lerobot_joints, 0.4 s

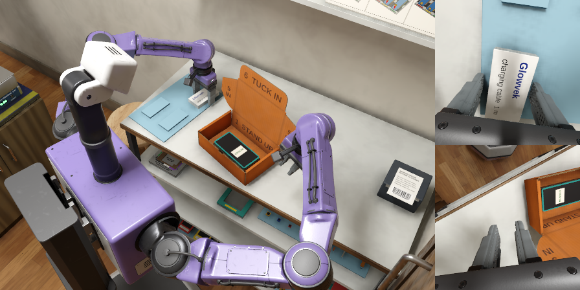R joints 115 55 81 102 -30 -106 79, 489 -194 172, 0 26 -97, -3 96 26, 26. L joints 112 47 56 82 -46 -90 60, 575 310 21, 0 0 -100, -9 100 0, 72. Torso joints 665. Base. Camera -122 -623 1131, 40 49 -77, 77 -63 0
{"right_j1.pos": 114.9, "right_j2.pos": 55.4, "right_j3.pos": 81.1, "right_j4.pos": 101.8, "right_j5.pos": -29.6, "right_j6.pos": -106.3, "right_j7.pos": 79.2, "right_grip.pos": 27, "left_j1.pos": 112.1, "left_j2.pos": 47.2, "left_j3.pos": 56.2, "left_j4.pos": 82.5, "left_j5.pos": -45.8, "left_j6.pos": -89.9, "left_j7.pos": 60.4, "left_grip.pos": 76, "t1.pos": 664.5, "forward.pos": 0.0, "left.pos": 0.0, "turn_left.pos": 0.0}

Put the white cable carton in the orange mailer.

{"right_j1.pos": 114.9, "right_j2.pos": 55.4, "right_j3.pos": 81.1, "right_j4.pos": 101.8, "right_j5.pos": -29.6, "right_j6.pos": -106.3, "right_j7.pos": 79.1, "right_grip.pos": 27, "left_j1.pos": 111.8, "left_j2.pos": 47.2, "left_j3.pos": 56.1, "left_j4.pos": 82.3, "left_j5.pos": -46.0, "left_j6.pos": -89.4, "left_j7.pos": 60.2, "left_grip.pos": 73, "t1.pos": 664.5, "forward.pos": 0.0, "left.pos": 0.0, "turn_left.pos": 0.0}
